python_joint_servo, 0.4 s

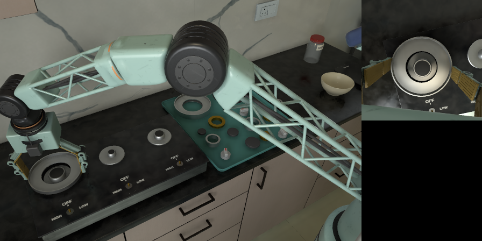R joints -51 50 63 -7 65 74, 680 749 951, 11 -4 -99, -35 -94 0, 169. Torso joints 21. Camera -103 714 1737, 66 -37 -65, -50 -87 -1
arm.servo_j([-0.895, 0.877, 1.096, -0.125, 1.135, 1.300])
arm.gripper.move(0.169)
torso.move(0.021)

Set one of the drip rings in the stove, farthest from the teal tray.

arm.servo_j([-0.896, 0.879, 1.119, -0.127, 1.109, 1.305])
arm.gripper.move(0.159)
